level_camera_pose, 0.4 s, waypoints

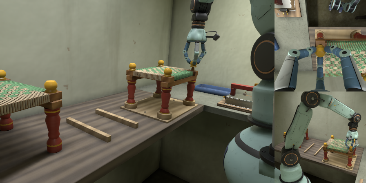R 276 97 991, -1 100 -1, -93 -1 -37, 26, tips 0 -21 146, 19 11 146, -19 10 146. Base. Camera 322, 1 25 97, 100 -5 0
R569524498499600499407499463026t500500500i500500500m500500500 B500500500

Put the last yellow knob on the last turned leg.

R569528498499600499407499463012t500507497i490495496m509494495
